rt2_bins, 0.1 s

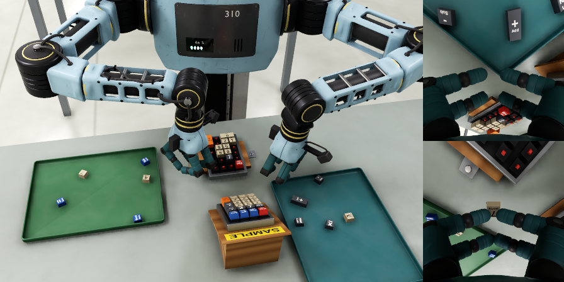R 386 -64 48, 7 -6 -100, 66 75 0, 6, tips 19 -11 109, 19 11 110, -19 8 108, -19 -7 107. L 384 154 40, -5 -7 -100, 82 -57 0, 14, tips 19 15 109, 19 -15 109, -19 -15 109, -19 15 109. Base. Camera 1044 -2 781, -72 -1 -70, -1 100 0

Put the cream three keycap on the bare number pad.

0 119 145 128 128 126 161 255 128 128 128 128 128 128 128 128 128 128 128 128 140 147 127 128 128 103 224 128 128 128 128 128 128 128 128 128 128 128 128 128 128 128
